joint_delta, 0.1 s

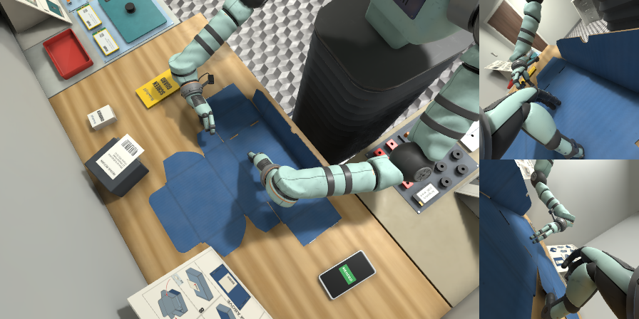R joints 50 11 -19 29 132 -80 -95, 559 -27 27, 22 61 -76, -5 79 61, 33, tips 12 7 91, 13 69 91, 5 37 62. L joints 32 25 -19 78 95 -96 -37, 476 151 13, 1 -2 -100, -8 100 -2, 75, tips 13 6 104, 18 -81 106, 3 -82 104. Torso joints 310. Base. Camera 616 355 841, -11 -30 -95, -88 48 -5

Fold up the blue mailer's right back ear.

R506491517487522483497495t502505498i499500500m500500501 L499493496481486507487499t500498500i500498500m501500501 B500500500
